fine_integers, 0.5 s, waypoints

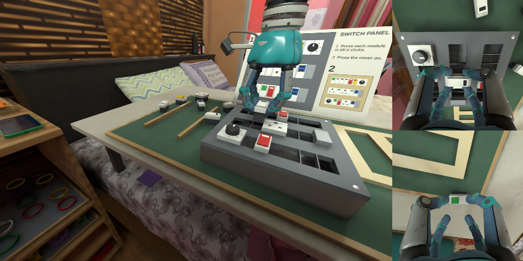R 528 -548 76, 1 0 -100, 63 -77 0, 45, tips 0 -29 123, 29 0 124, 0 29 123, -29 0 123. L 466 -44 103, 0 -1 -100, 89 46 0, 29, tips 0 22 122, 22 0 122, 0 -21 122, -21 0 122. Camera 166 22 203, 84 21 -50, 24 -97 0
52846,-54796,7626,29574,10563,129,4472,0,-2905,12309,2913,0,12350,0,2907,12319,-2922,0,12346,46594,-4399,10336,16237,26839,-110,2905,0,2161,12192,2198,0,12209,0,-2084,12237,-2128,0,12188

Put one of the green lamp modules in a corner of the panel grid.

53203,-54749,6852,29585,10426,134,4452,0,-2934,12374,2925,0,12345,0,2917,12314,-2933,0,12341,46597,-4334,8661,16036,26963,-124,1439,0,1232,11801,798,100,11609,100,-684,11537,-928,100,11688
